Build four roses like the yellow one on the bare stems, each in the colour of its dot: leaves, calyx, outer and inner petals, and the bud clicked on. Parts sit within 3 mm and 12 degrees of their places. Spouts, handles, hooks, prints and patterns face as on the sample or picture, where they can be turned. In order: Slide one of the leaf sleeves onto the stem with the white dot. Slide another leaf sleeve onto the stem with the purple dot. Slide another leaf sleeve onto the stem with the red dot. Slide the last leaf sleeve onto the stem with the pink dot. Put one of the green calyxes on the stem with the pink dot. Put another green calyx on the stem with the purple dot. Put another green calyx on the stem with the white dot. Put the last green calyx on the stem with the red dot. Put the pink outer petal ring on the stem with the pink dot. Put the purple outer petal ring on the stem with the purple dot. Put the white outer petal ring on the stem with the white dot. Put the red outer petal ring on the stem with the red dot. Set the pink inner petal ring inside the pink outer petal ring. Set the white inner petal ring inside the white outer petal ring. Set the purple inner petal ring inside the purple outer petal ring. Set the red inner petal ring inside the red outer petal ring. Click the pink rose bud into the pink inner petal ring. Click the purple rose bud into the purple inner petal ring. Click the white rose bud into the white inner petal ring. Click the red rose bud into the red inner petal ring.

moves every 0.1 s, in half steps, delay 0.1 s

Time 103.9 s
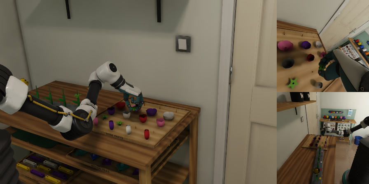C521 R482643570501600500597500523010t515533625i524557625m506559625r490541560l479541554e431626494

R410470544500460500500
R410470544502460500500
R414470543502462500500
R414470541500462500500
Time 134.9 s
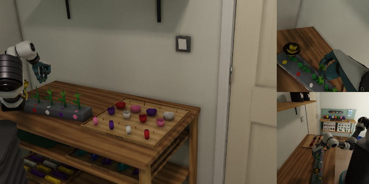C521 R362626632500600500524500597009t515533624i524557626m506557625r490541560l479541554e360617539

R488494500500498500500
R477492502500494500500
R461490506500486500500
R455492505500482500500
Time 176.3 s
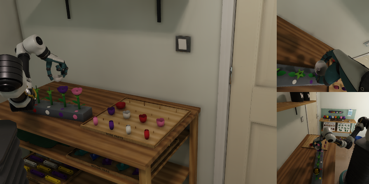C521 R384619623500600499570500571050t515512624i523577625m506577625r491541561l479540555e369618541

R438514508502498500500
R461524504
R480524501
R492514499
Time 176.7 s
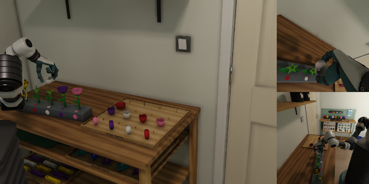C521 R372623625501600500570500572050t515512624i523577625m506577625r491541561l479540555e360616539

hold
hold
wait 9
R500498498
hold
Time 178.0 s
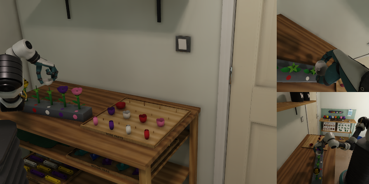C521 R372624625500600500570500572050t515512624i523577625m506577625r491541561l479540555e360617538

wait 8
R498498498
R498500500
R498504500
R498506498
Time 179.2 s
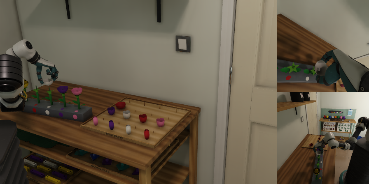C521 R372625625500600500570500572050t515512624i523577625m506577625r491541561l479540555e360617538

R498508498
R498508498
R498508498
R498508498
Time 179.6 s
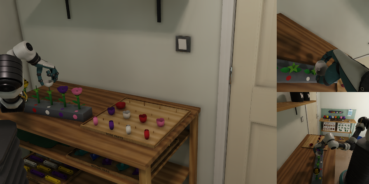C521 R372627625500600500570500572050t515512624i523577625m506577625r491541561l479540555e360618538

R498508498
R498508498
R498506498
R498506498
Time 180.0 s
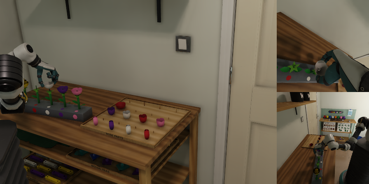C521 R372630625500600500570500572050t515512624i523577625m506577625r491541561l479540555e360619537

R499508496
R499508496
R498508498
R498508498
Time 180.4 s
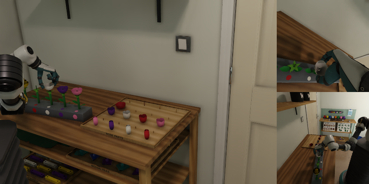C521 R372632625500600500570500572050t515512624i523577625m506577625r491541561l479540555e360620536

R498506498
hold
hold
Rt500504500i501498500m500498499r500500499
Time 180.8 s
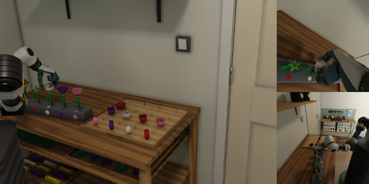C521 R372633625500600500570500572050t515512624i523577625m506577625r491541561l479540555e361620536

Rt500501500i500499500m500499500r500500499
R498498498t500499500i500501500m500501500r500500501
Rt500497500i499504500m500503500r500500501
Rt500495500i500506500m500505500
Rt500492500i500510500m500511500r500500502l500500502
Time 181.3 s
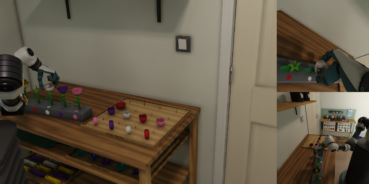C521 R372633625500600500570500572053t515511624i524578625m506578625r491541561l479540555e361620536

Rt500495500m500509500l500499503
Rt500498500r499500504l500498503
Rr499500502l500499503
Rr500500502
